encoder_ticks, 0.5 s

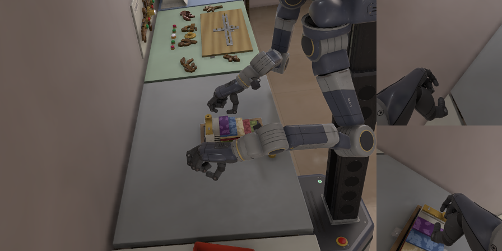R joints 9 12 -73 110 -32 -86 65, 387 48 108, 23 11 -97, 97 -5 23, 18, tips 17 24 106, 17 70 108, 7 44 74, -10 40 66, -22 39 60. L joints -74 -33 110 104 71 -54 -52, 468 438 192, 53 10 -84, -82 29 -49, 18, tips 17 -24 107, 17 -70 108, 6 -44 74, -10 -40 66, -21 -39 60. Torso joints 619. Base. Camera 390 1211 944, 9 -80 -60, -99 -1 -14
2149,2186,1217,3299,1687,1064,2789,18,17,24,106,17,70,108,7,44,74,-10,40,66,-22,39,60,1211,1675,3304,3230,2851,1429,1461,18,17,-24,107,17,-70,108,6,-44,74,-10,-40,66,-21,-39,60,619,0,0,2048

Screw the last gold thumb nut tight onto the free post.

2190,1875,1334,3353,1613,1441,2453,17,17,24,106,17,70,108,7,44,74,-10,40,66,-21,39,59,1209,1674,3304,3230,2849,1430,1462,18,17,-24,107,17,-69,107,6,-44,74,-10,-40,66,-21,-39,59,619,0,0,2048
